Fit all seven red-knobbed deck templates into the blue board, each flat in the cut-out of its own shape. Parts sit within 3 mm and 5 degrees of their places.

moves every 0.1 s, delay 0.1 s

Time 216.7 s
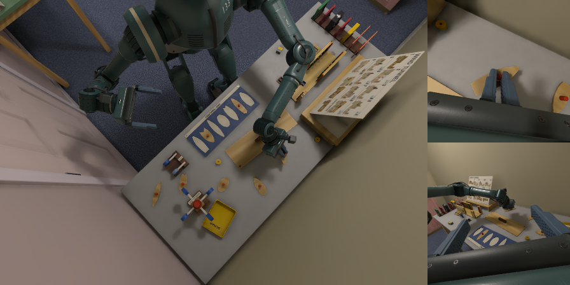C579 R454690314599511490491492401110e384742365 L570758286550576459436500423009e581706372

L454501506501535501500
L454501505500535501500
L454501505500535501500
L453500506500534501500
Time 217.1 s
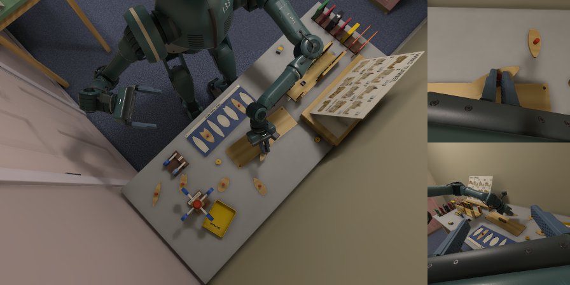C579 R454690314599511490491492401110e384742365 L552758288526576441408501460009e586706376

L454500506500534500500
L454500507500535500500e503492500
L455500507500535501500
L455500507501535501500
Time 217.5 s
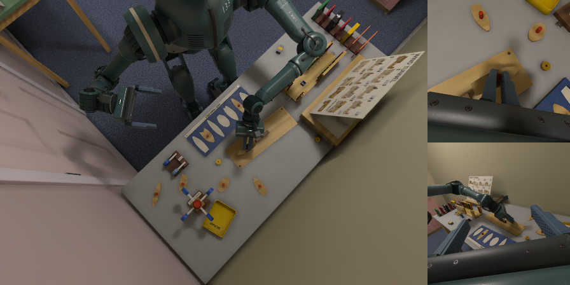C579 R454690314599511490491492401110e384742365 L529758291489577437402501519009e589704378

L454500507500534500500
L454501507500535500500
L454500507500535500500
L455500507500535500500
